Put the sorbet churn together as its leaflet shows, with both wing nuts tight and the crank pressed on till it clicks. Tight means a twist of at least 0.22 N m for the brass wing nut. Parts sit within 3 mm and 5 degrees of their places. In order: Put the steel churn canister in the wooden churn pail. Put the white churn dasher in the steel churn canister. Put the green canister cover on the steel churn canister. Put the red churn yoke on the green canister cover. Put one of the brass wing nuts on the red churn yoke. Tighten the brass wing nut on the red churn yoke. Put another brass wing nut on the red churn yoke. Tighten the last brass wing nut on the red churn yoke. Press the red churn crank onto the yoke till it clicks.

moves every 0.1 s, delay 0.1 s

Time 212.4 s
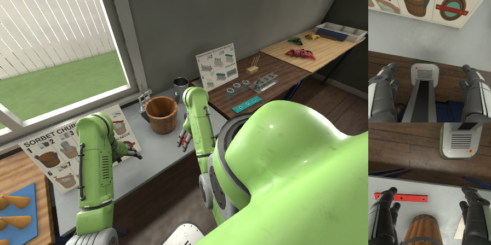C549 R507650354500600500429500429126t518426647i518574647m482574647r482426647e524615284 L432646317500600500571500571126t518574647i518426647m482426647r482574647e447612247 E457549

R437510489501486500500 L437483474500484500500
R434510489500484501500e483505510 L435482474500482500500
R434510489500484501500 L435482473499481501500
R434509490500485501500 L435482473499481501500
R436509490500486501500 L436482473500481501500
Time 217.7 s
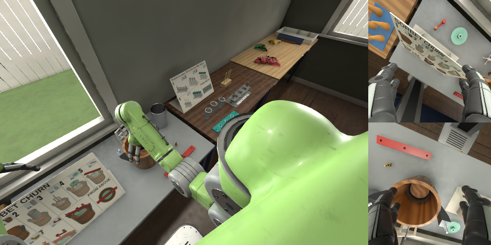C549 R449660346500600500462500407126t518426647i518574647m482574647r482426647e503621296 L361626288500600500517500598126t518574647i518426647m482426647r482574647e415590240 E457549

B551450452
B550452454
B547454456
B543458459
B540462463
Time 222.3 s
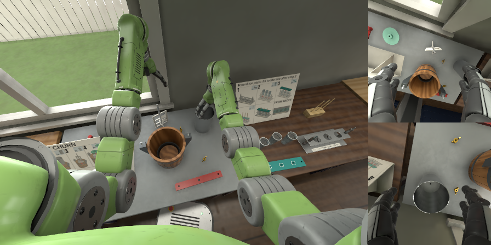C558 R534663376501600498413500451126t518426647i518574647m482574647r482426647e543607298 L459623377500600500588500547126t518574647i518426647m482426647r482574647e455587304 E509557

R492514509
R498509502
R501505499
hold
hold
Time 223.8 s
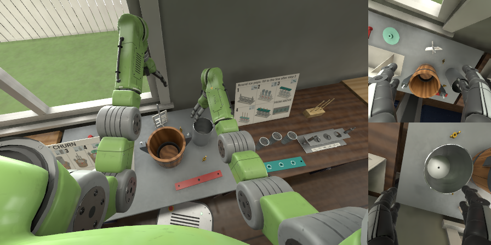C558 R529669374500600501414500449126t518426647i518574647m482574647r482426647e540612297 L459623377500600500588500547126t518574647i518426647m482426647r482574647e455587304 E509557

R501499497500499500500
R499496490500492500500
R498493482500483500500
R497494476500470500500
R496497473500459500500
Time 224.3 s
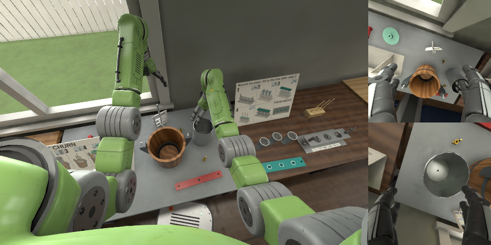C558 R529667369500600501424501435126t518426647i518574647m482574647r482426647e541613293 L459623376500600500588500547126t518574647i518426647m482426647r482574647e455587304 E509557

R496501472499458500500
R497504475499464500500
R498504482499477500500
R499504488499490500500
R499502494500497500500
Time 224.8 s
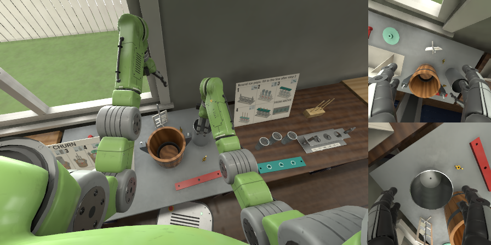C558 R527668358500600500474500404126t518426647i518574647m482574647r482426647e541617282 L459623377500600500588500547126t518574647i518426647m482426647r482574647e455587304 E509557

hold
hold
hold
R500507498t500503500i500497500m500497500r500503500
R500514498t500505500i500495500m500495500r500505500
R500521499t500505500
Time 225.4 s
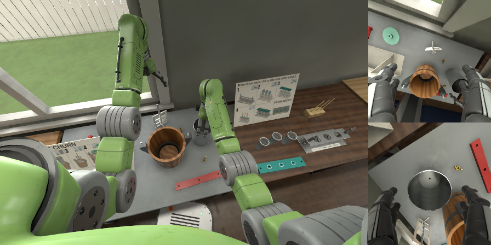C558 R527670357500600500475500403126t518427647i518573647m482573647r482427647e541618281 L459623377500600500588500547126t518574647i518426647m482426647r482574647e455587304 E509557

R500523499500500500500t500504500i500496500m500496500r500504500
R500521498t500503500i500496500m500496500r500504500
R501515499t500503500i500496500m500496500r500504500
R501507499t500503500i500496500m500496500r500504500
Rt500503500i500496500m500496500r500504500
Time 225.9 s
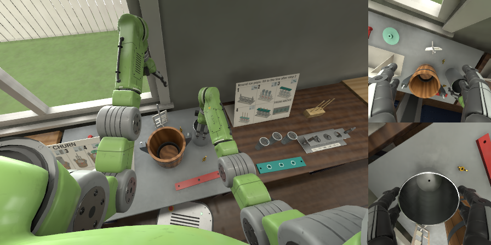C558 R526681357500600500475500403115t518434647i518565647m482565647r482435647e541622281 L459623377500600500588500547126t518574647i518426647m482426647r482574647e455587304 E509557

Rt500503500i500496500m500496500r500504500
Rt500503500i500496500m500496500r500504500
Rt500503500i500496500m500496500r500504500
Rt500503500i500496500m500496500r500499500
Rt500498500i500501500m500496500
Rt500506501i500490501m500490501r500511501
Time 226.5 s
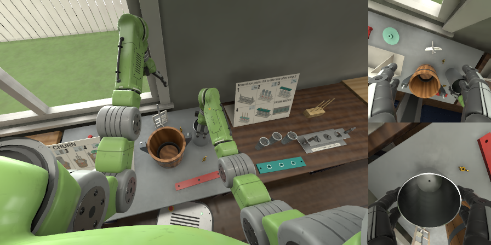C558 R526681357500600500475500403105t518438647i518559647m482558647r482439647e541622280 L459623377500600500588500547126t518574647i518426647m482426647r482574647e455587304 E509557

Rt500522501i500468500m500469500r500534500
Rt500537498i500449493m500450493r500553493
Rt500539497i500444490m500445490r500556491
hold
R500497498m500445490
R500489499
R498478500
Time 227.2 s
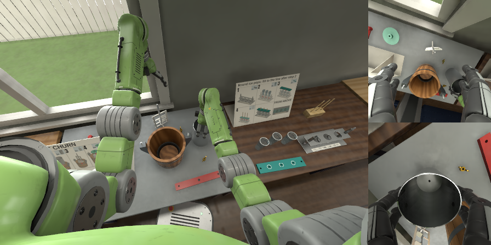C558 R526681356500600500475500403098t519443647i518557647m482556647r482443647e541622280 L459623377500600500588500547126t518574647i518426647m482426647r482574647e455587304 E509557

R492462503
R485450504
R478442507
R473439507
R470439506
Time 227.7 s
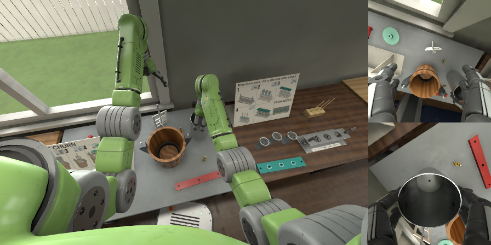C558 R521662359500600500475500403098t519443647i518557647m482556647r482443647e538614284 L459623377500600500588500547126t518574647i518426647m482426647r482574647e455587304 E509557

R468440504
R465443499
R462447492
R460457480500500501500
R459469468
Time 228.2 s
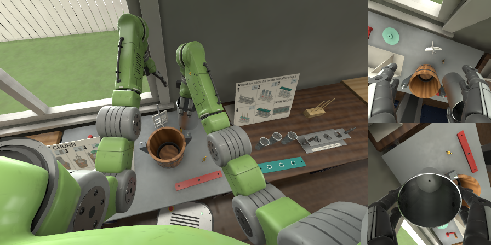C558 R503633360500600500475500403098t519443647i518557647m482556647r482443647e529594290 L459623377500600500588500547126t518574647i518426647m482426647r482574647e455587303 E509557

R459486459
R461500455
R468513454
R476519457
R484518466
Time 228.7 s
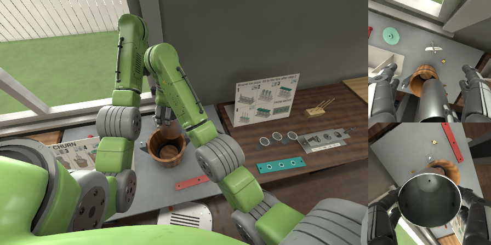C558 R482627340499600501475501403098t519443647i518557647m482556647r482443647e522593279 L459623377500600500588500547126t518574647i518426647m482426647r482574647e455587304 E509557

R490514476
R496511487
R499509495
R501504498
hold
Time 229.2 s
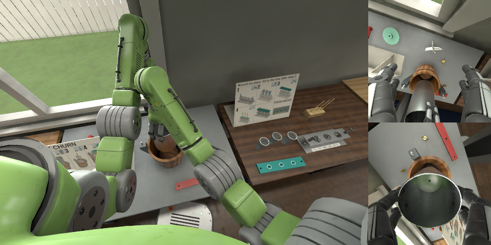C558 R476636330499600500475500403098t519443647i518557647m482556647r482443647e521601273 L459623377500600500588500547126t518574647i518426647m482426647r482574647e455587304 E509557

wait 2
Rt499537497i501444490m501444490r501554491
hold
Re505483496
R502498499
Ri501444490m501444490r501554491
Ri501444490m501444490r501554491
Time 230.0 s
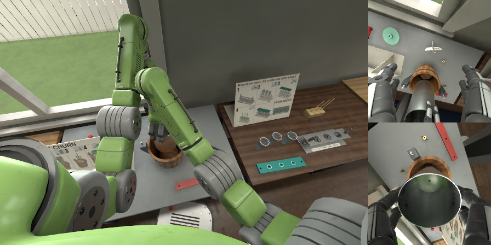C558 R477636330499600500475500403098t519443647i518557647m482556647r482443647e521601272 L459623377500600500588500547126t518574647i518426647m482426647r482574647e455587304 E509557

R501498498i501444490m501444490r501554491
Ri501444490m501444490r501554491
Ri501444490m501444490r501554491e501498501
Ri501444490m501444490r501554491
Ri501444490m501444490r501554491
Ri501444490m501444490r501554491
R501499498i501444490m501444490r501554491
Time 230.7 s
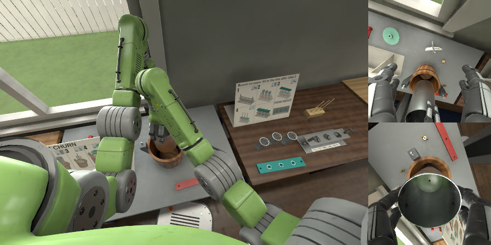C558 R477636330499600500475500403098t519443647i518557647m482556647r482443647e521601272 L459623377500600500588500547126t518574647i518426647m482426647r482574647e455588304 E509557

R501504499i501444490m501444490r501554491
R501512499500500501500i501444490m501444490r502554491
R502523499i502444490m502444490r502554491
R502521499i502444490m502444490r502554491
R501510499i502444490m502444490r502554491
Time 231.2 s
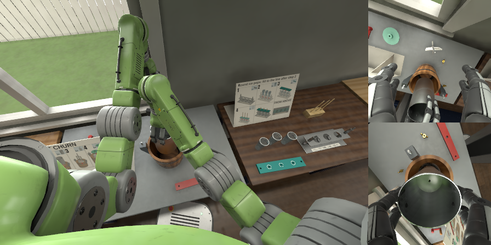C558 R477644330499600500475499403098t519443647i518557647m482556647r482443647e522606272 L459623377500600500588500547126t518574647i518426647m482426647r482574647e455588304 E509557

Ri502444490m502444490r502554491
Ri502444490m502444490r502554491
Ri502444490m502444490r502554491
Ri502444490m502444490r502554491 L500499498500498500500t500497500i500503500m500503500r500496500
Ri502444490m502444490r502554491 L492502498500490500500t500491500i500509500m500509500r500491500
Ri502444490m502444490r502554491 L482506498500479500500t500488500i500512500m500512500r500488500e492503500
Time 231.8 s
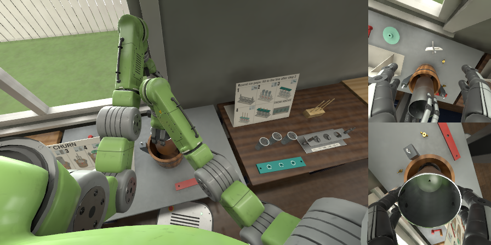C558 R477645330498600500475499403098t519443647i518557647m482556647r482443647e522609272 L459623377500600500587500550126t518572647i518428647m482428647r482571647e455588304 E509557

R501497499i502444490m502444490r502554491 L476509497500465500500t500490500i500511500m500511500r500489500e490501496
Ri502444490m502444490r502554491 L474509496501454500500t500493500i500511500m500511500r500489500
Ri502444490m502444490r502554491 L475509496500449500500t500495500i500511500m500511500r500489500
R501500498i502444490m502444490r502554491 L477508497500448500500t500495500i500511500m500511500r500489500
R501508498i502444490m502444490r502554491 L478508497500447501500t500494500i500511500m500511500r500489500
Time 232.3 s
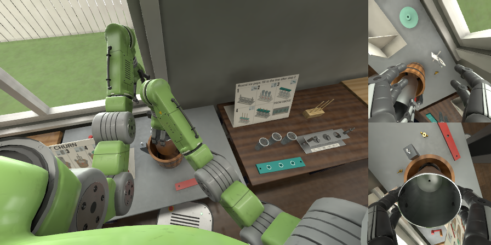C558 R477646330498600500475500403098t519443647i518557647m482556647r482443647e522609272 L446629376501600500531500595094t518557647i518447647m482447647r482553647e450592303 E509557

R501520498i502444490m502444490r502554491 L477509497500449501500t500492500i500511500m500511500r500489500
R501533499i502444490m502444490r502554491e502518498 L475509497500455501500t500492500i500511500m500511500r500489500
R501542499i502444490m502444490r502554491 L475509497500463500500t500491500i500512500m500512500r500488500
R501543498i502444490m502444490r502554491 L481507497500476500500t500491500i500512500m500512500r500488500
R501538498i502444490m502444490r502554491 L489503497500488500500t500491500i500505500m500505500r500495500
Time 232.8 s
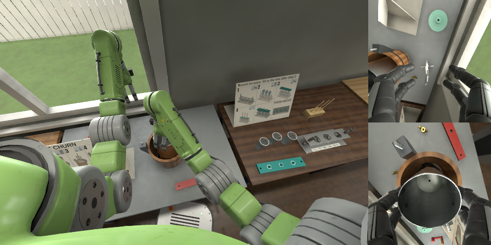C558 R477661330499600500475499403098t519443647i518557647m482556647r482443647e523616271 L433634375500600500452500588065t518545647i518464647m482464647r482536647e445599304 E509557

R501528498i502444490m502444490r502554491 L496500498t500490500i500505500m500505500r500495500
R502519498i502444490m502444490r502554491 L500499498500499500500t500489500
R502513499i502444490m502444490r502554491 Lt500492498i500516496m500516496r500484496
R502513498i502444490m502444490r502554491 Lt500498500i500502500m500502500r500499500
R501511499i502444490m502444490r502554491 Lt500495499i500505499m500505499r500495499
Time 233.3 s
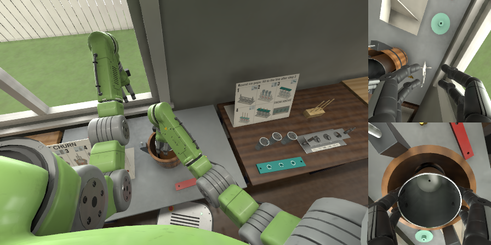C558 R477675330499600500475499403098t519443647i518557647m482556647r482443647e524623269 L431634375501600500447500585038t518530646i518476645m482476645r482523645e443600304 E509557

R500509499i502444490m502444490r502554491 Lt500499500i500494501m500494501r500506501
R500504499i502444490m502444490r502554491
Ri502444490m502444490r502554491 Lt500501501
Ri502444489m502444489r502554490
Ri502444490m502444490r502554491
Ri502444490m502444490r502554491
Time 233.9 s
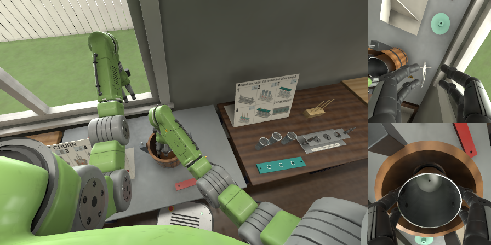C558 R477678330499600500475500403098t519443647i518557647m482557647r482443647e524625269 L431634375501600500447500585042t518529647i518472646m482472646r482528646e443600304 E509557

Ri502444490m502444490r503554491
Ri503444490m503444490r503554491
Ri503444490m503444490r503554491 L502498499
Ri503444490m503444490r503554491
Ri503444490m503444490r503554491
Ri503444490m503444490r503554491 L501499498
Rt499536498i503446491m503446491r503551492
R501500498t499517501i501473500m501473500r501526500
Rt500499500i500500501m500500501r500500501 L501498498
R502493498i500501500m500501500r500499500e500500502 L507501500e503498501
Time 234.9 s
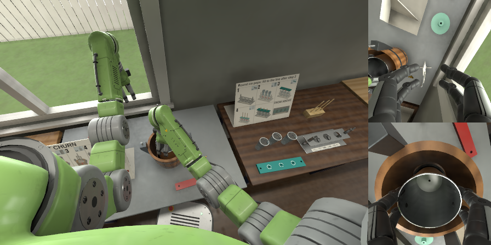C558 R477678330499600500475500403100t519442647i518558647m482557647r482443647e524625269 L431634375501600500447500585042t518529647i518471646m482471646r482528646e443600304 E509557

R502483498t500499500i500501500m500501500r500499500e499495503 L515506503e507502502
R502474497t500499500i500501500m500501500r500499500e499490502 L528513507
R504470494t500497500i500503500m500502500r500498500e499493501 L541519511e517506506
R512472483t500491500i500508500m500508500r500492500e499499501 L550525513e521505506
R523474468t500493500i500506500m500507500r500493500e504502495 L553529515e522510509
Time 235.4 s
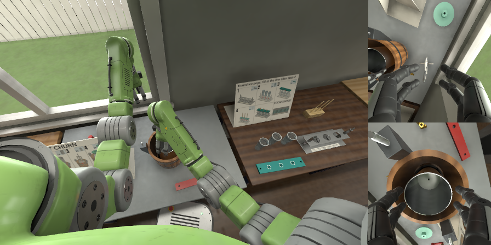C558 R478668328498600500475500403108t519438647i518561647m482561647r482439647e525623269 L444642380500600499447501585042t518529647i518471646m482471646r482529646e448602306 E509557

R534482457t499497500r500497500 L546529512
R542490454500500500500 L534526508
R550503459 L520521503
R556516469498500498500 L508514500
R560527479 L501508499
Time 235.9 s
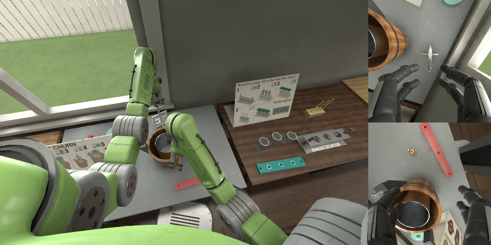C557 R498662309498600501475500403118t518433647i518567647m482567647r482434647e538627251 L461655385500600499447501585042t518529647i518471646m482471646r482529646e456606310 E509557

R561532486499500498500 L499503499501500500500
R560534488
R560534488500500498500
R553530489 L500499499
R543524490
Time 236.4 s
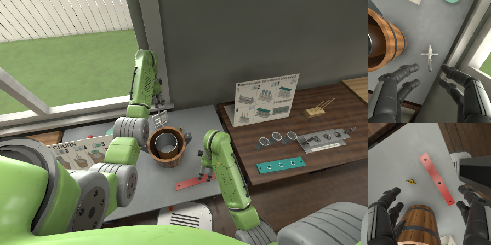C558 R529679302499600500475500403118t518433647i518567647m482567647r482434647e551634231 L461656385500600500447500585042t518529647i518471646m482471646r482529646e456608309 E509557

R530517493
R518511496
R508505498
R503502499
hold
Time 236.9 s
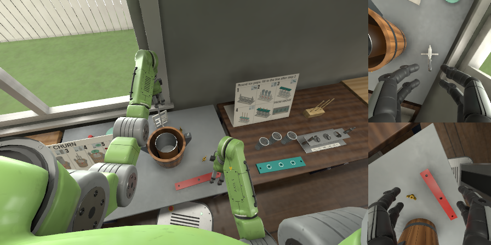C557 R540685300500600500475500403118t518433647i518567647m482567647r482434647e551636224 L461656385500600500447500585042t518529647i518471646m482471646r482529646e456608309 E509557

hold
R500499498
Re500477499
Re500474499
Re500477500 L499500499
Re500477500
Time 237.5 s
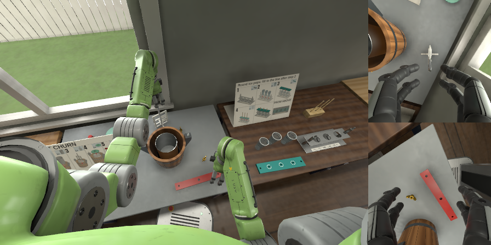C557 R540685299500600500475500403118t518433647i518567647m482567647r482434647e551636224 L461656385500600500447500585042t518529647i518471646m482471646r482529646e456608309 E509557

Re500477500
Re500477500
Re500477500
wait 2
L500509499t500496500i500502501m500502501r500498501
L500522499t500494500i500504501m500504501r500496501
L500535499500499500500t500494500i500505500m500505500r500495500
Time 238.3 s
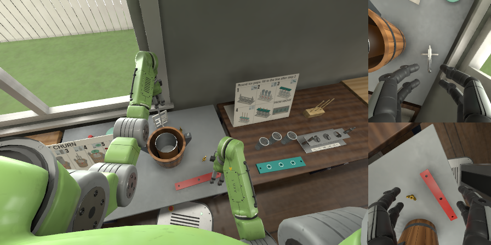C557 R540685299500600500475500403118t518433647i518567647m482567647r482434647e551636224 L461659385500600500447500585039t518527647i518472647m482472647r482528647e456609309 E509557

L500543499t500494500i500506500m500506500r500494500
L500546499t500494500i500506500m500506500r500494500
L500543499t500494500i500505500m500505500r500495500
L500533499t500494500i500506500m500506500r500494500
L501522498t500494500i500506500m500506500r500494500
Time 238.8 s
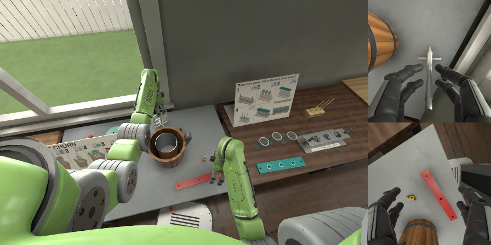C557 R540685299500600500475500403118t518433647i518567647m482567647r482434647e551636224 L461681385500600499446501584021t518517647i518480647m482480647r482520647e456616308 E509557

L500510498t500494500i500506500m500506500r500494500
Lt500494500i500506500m500506500r500494500
L500499499t500494500i500506500m500506500r500494500
Lt500496500i500506500m500506500r500494500
Lt500500499i500506500m500506500r500494500
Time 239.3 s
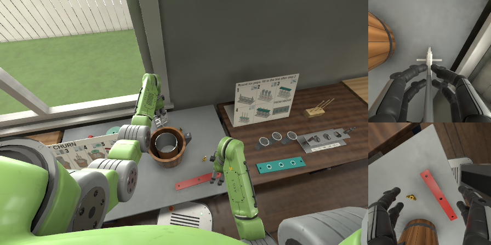C557 R540685299500600500475500403118t518433647i518567647m482567647r482434647e551636224 L461686385500600500446500584004t518508647i518489647m482489647r482511647e456618308 E509557

Lt500501499i500501499m500501499r500494499
Lt500489496i500513494m500513494r500488494
Lt500480491i500524487m500524487r500477487
Lt500475486i500532480m500532480r500469480
Lt500477487m500532480r500470481
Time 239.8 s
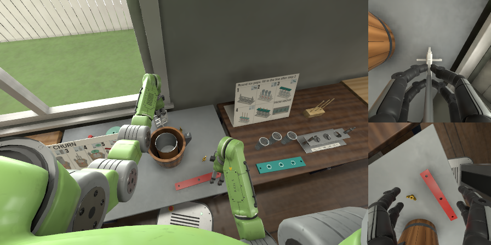C557 R540685299500600500475500403118t518433647i518567647m482567647r482434647e551636224 L461686385500600500446500584000t518506647i518490647m482491647r482507646e456618308 E509557

Lt500478487
hold
R502499500 L500497499
R509494504 L501490499
R518487508 L502481499
R531478515 L510475496500502500500
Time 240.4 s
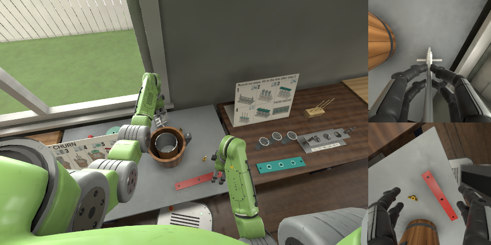C557 R543683301500600500475500403118t518433647i518567647m482567647r482434647e551636225 L461683385500600500446500584000t519506646i518491647m482491646r482507646e456618308 E509557

R542471520 L519472492500503500500
R550466524 L530472488500505500500
R554464524 L537474486500507500500
R556463522 L535480488499507500500
R555465518 L527485490499504500500
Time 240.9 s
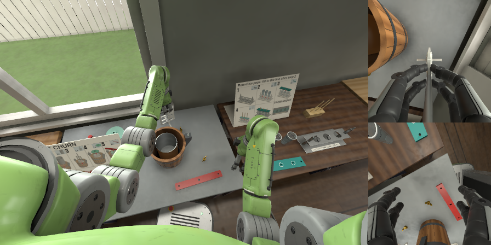C557 R567667312499600500475500403118t518433647i518567647m482567647r482434647e550629238 L474670380500600501453499589000t519506646i518491647m482491646r482507646e460617304 E509557

R548471510 L517490493499502500500
R538478502 L509494495
R524486498 L503496497
R513492496
R505496497
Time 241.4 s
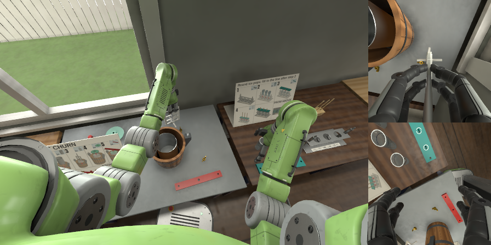C558 R587656315499600500475500403118t518433647i518567647m482567647r482434647e555619249 L481667378500600500456500590000t519506646i518491647m482491646r482507646e464615303 E509557

Re500489500
Re500490500
Re500491500
Re499493500 Le500500501
hold
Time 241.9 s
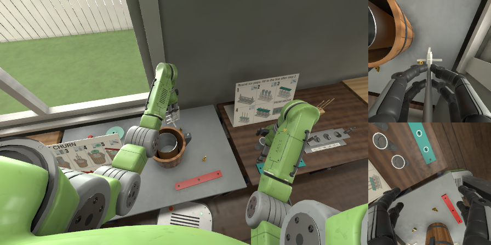C558 R588655315500600500475500403118t518433647i518567647m482567647r482434647e556618249 L481667378500600500456500590000t519506646i518491647m482491646r482507646e464615303 E509557

B499503500
B494512500
B487525499
B481537498
B477546498
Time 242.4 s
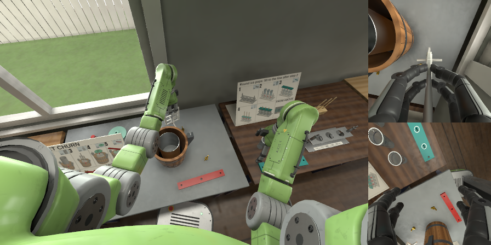C558 R586657315499600500475500403118t518433647i518567647m482567647r482434647e554616248 L479668377499600500456500590000t519506646i518491647m482491646r482507646e462616302 E509557

B473553499
B472556499
B473555498
B475550498
B478542499
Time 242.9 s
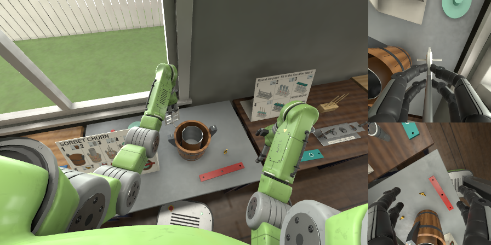C557 R588656316500600500475500403118t518433647i518567647m482567647r482434647e560617250 L482667378501600500456500590000t519506646i518491647m482491646r482507646e468616305 E509557

B484532499
B490520499
hold
hold
hold
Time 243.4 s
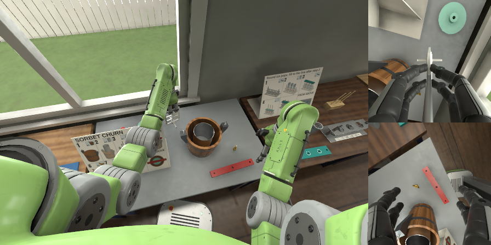C557 R589656316501600500475500403118t518433647i518567647m482567647r482434647e558617250 L482667379501600500456500590000t519506646i518491647m482491646r482507646e466616304 E509557

hold
hold
hold
hold
hold
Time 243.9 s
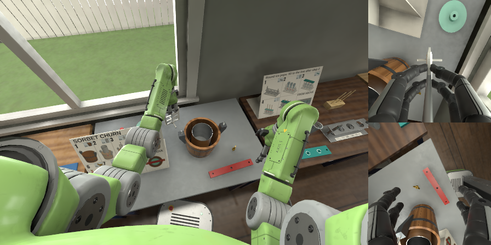C558 R588656315500600500475500403118t518433647i518567647m482567647r482434647e555617249 L481667378500600500456500590000t519506646i518491647m482491646r482507646e464616303 E509557

hold
hold
L505488495
L508476490500501500500
L514460484500503500500
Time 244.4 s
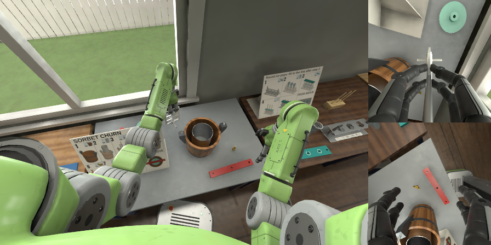C558 R588656315500600500475500403118t518433647i518567647m482567647r482434647e555617248 L482664377500600500456500590000t519506646i518491647m482491646r482507646e464616303 E509557

L519448479500505500500
L526444476500507500500e511467490
L533448473500508500500e512459487
L544461469499508500500e515460483
L554473465499508500500e519469483
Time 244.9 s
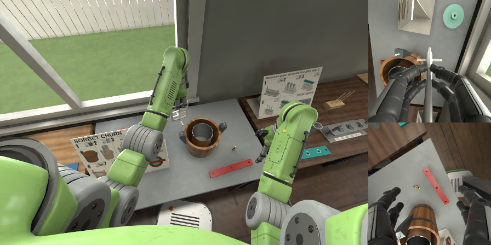C557 R588657315500600500475500403118t518433647i518567647m482567647r482434647e556617249 L495640366500600502466499594000t519506646i518491647m482491646r482507646e468604297 E509557

L558483463499508500500e522482485
L557490463499507500500e522493487
L545500469499505500500e518502490
L531507477e512504492
L515511487500501499500e505505495
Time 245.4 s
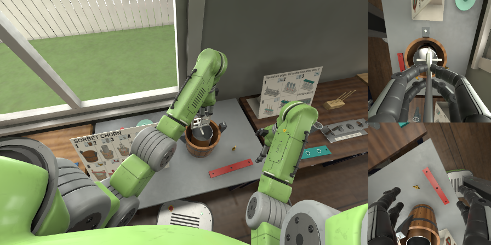C557 R588656315500600500475500403118t518433647i518567647m482567647r482434647e555617249 L522635349499600501477499597000t519506646i518491647m482491646r482507646e478596289 E509557

L504510495e500504497
L499506499
hold
hold
hold
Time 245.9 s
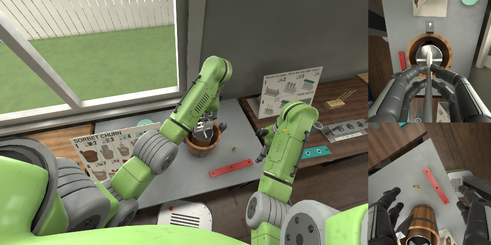C557 R588656315500600500475500403118t518433647i518567647m482567647r482434647e556617249 L525639347500600501478499597000t519506646i518491647m482491646r482507646e479597287 E509557

Lt500479488i500533480
hold
L498499499
L497499499
hold
hold
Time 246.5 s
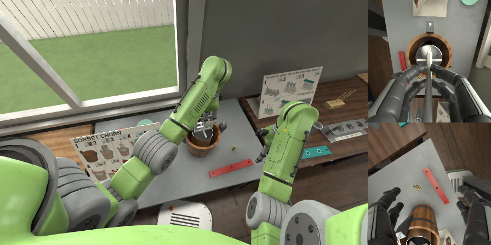C557 R588656315500600500475500403118t518433647i518567647m482567647r482434647e555617249 L524639347500600501478499597000t519506646i518491647m482491646r482507646e479598287 E509557

hold
L498503498499501500500
L497507498
L497511498
L498513499
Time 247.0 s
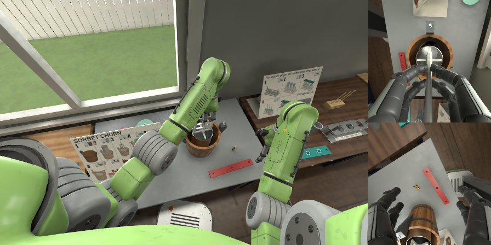C557 R588656315500600500475500403118t518433647i518567647m482567647r482434647e555617249 L524641347500600500479500598000t519506646i518491647m482491646r482507646e479598287 E509557

L499519499
L499525499
L499536498
L498544499
L498549499
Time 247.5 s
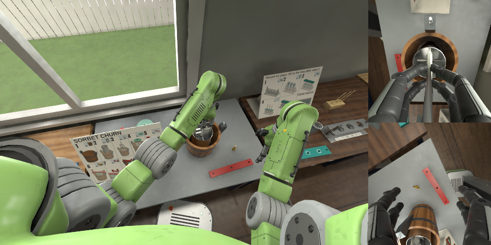C557 R588656315500600500475500403118t518433647i518567647m482567647r482434647e555617249 L524656347500600499479501598000t519506646i518491647m482491646r482507646e478606286 E509557

L499548499
L499540499
L499531499
L499521499
L499514498
